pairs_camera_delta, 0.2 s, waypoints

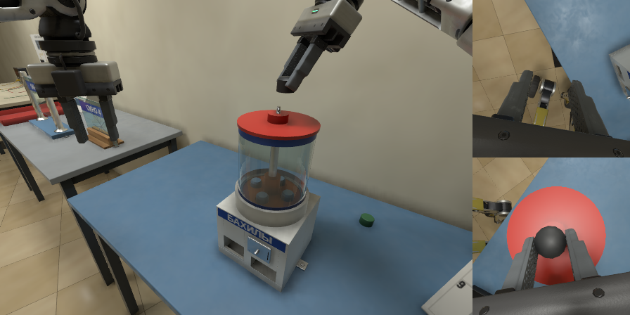R 95 -138 390, -49 81 32, -19 -46 87, 33. L -253 -42 398, 0 88 47, 98 -8 16, 42. Base. Head -4 28. Camera 481, 0 -88 -47

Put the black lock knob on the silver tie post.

R: position x=-9 y=+14 z=+4 rotation rx=-0.1 ry=-1.7 rz=-0.6 grip=-32 | L: position x=+1 y=+0 z=+0 | base forward=+0 left=+0 turn_left=+0.0
